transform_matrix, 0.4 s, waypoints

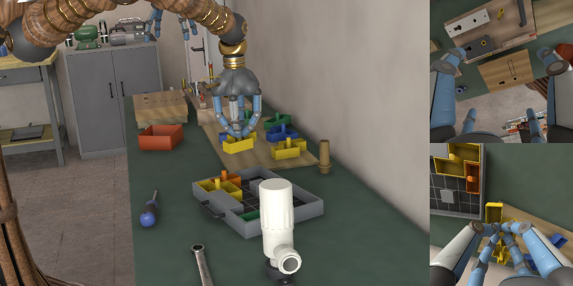R 521 -524 124, 1 0 -100, 73 68 1, 7, tips 0 -13 178, 13 0 178, 0 14 178, -13 0 178. L 747 170 325, 0 0 -100, 0 -100 0, 195, tips 0 110 179, 110 0 179, 0 -110 179, -110 0 179. Base. Camera -315 -1627 551, 53 78 -31, 81 -58 -8
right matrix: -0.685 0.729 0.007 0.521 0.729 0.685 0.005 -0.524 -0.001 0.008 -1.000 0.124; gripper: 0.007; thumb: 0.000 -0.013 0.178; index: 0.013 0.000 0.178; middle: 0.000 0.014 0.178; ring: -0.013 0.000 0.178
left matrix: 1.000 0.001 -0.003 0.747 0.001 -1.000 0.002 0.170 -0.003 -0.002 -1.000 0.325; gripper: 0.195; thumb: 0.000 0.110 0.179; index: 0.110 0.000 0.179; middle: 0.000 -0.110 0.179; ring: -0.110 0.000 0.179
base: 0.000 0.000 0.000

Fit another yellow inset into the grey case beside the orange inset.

right matrix: -0.659 0.752 -0.005 0.467 0.752 0.659 -0.003 -0.615 0.001 -0.006 -1.000 0.114; gripper: 0.000; thumb: 0.000 0.006 0.167; index: -0.014 0.001 0.159; middle: -0.001 -0.013 0.159; ring: 0.014 0.000 0.160
left matrix: 1.000 0.001 -0.001 0.746 0.001 -1.000 0.003 0.170 -0.001 -0.003 -1.000 0.325
